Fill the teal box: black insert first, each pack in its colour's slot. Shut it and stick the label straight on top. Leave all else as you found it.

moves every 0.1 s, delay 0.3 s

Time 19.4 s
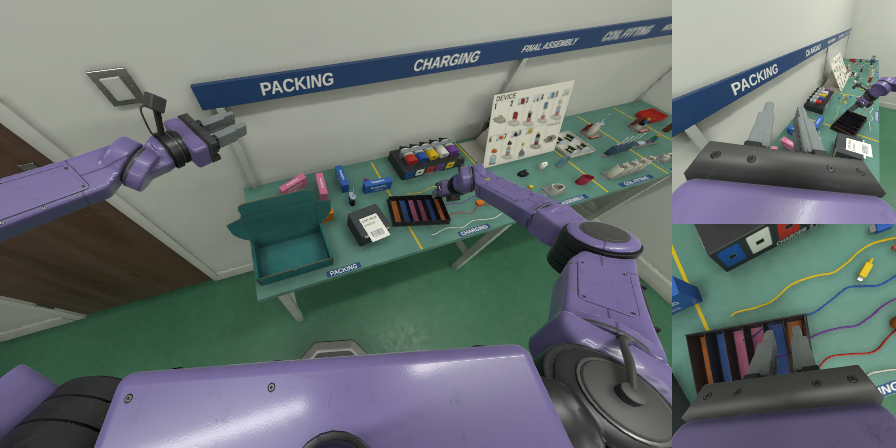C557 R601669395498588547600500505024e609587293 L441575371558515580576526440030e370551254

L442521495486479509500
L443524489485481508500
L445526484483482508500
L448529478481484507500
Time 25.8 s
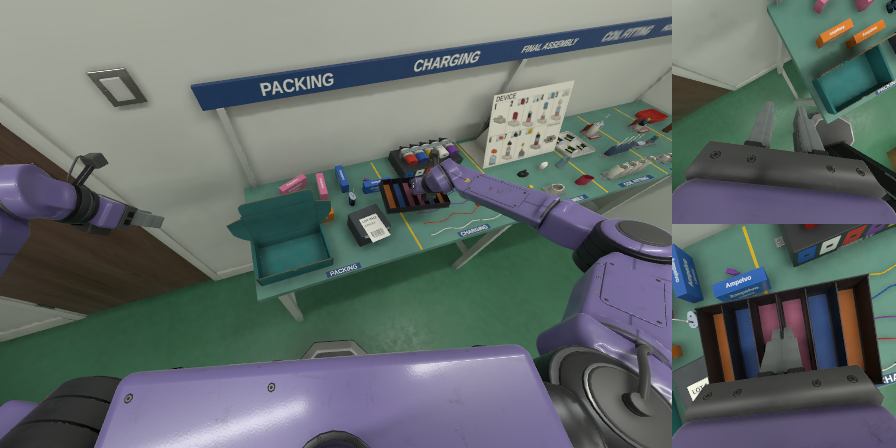C557 R567651383493585552599500513003e616579287 L390611327515591539593500463030e366584226

R467496449
R470498454
R470499456
R465500455500499500500e497506503
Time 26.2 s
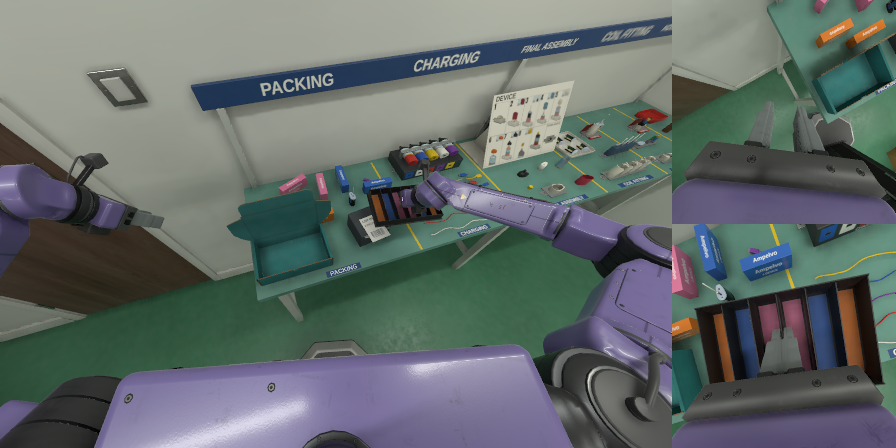C557 R556648368493585552599500514003e619577284 L390611327515591539593500463030e367584226

R458500453
R451502452501499500500
R445503454501498500500
R440504459501498500500
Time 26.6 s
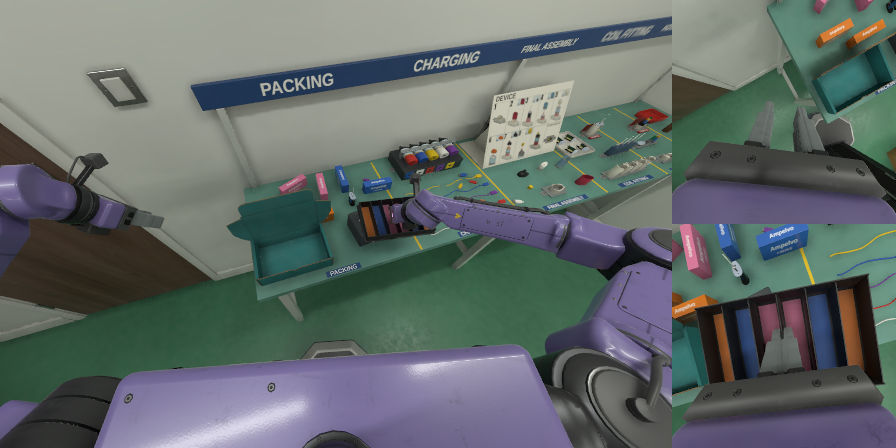C557 R545647352492585552599501514003e619578284 L390611327515591539593500463030e366584226

R436506464502497501500
R433507471502497501500
R431509477502496501500
R429510484502496501500e437518536
